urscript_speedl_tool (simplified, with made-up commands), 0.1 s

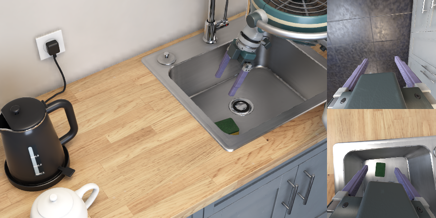R 172 1081 1173, -38 91 -15, -38 0 93, 80. L 392 1154 482, 0 100 0, -54 0 84, 80. Camera 2061, -1 71 70, 100 2 0

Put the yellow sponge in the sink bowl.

halt
